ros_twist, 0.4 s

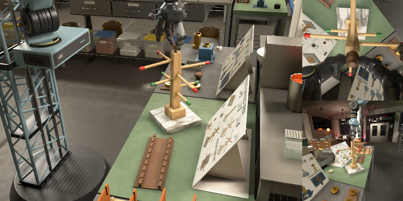R 697 -2 378, 8 9 -99, -70 72 1, 23, tips 0 -24 175, 30 95 176, 0 22 177, -30 95 176. Camera 1030 -1270 872, -29 81 -50, 95 32 -2

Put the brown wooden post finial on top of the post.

twist: {linear: {x: 0.001, y: -0.002, z: -0.033}, angular: {x: 0.00, y: 0.00, z: 0.00}}
gripper: {position: 0.008}
thumb: {thumb_x: 0.000, thumb_y: 0.000, thumb_z: 0.000}
index: {index_x: 0.000, index_y: 0.000, index_z: 0.000}
middle: {middle_x: 0.000, middle_y: 0.000, middle_z: 0.000}
ring: {ring_x: 0.000, ring_y: 0.000, ring_z: 0.000}
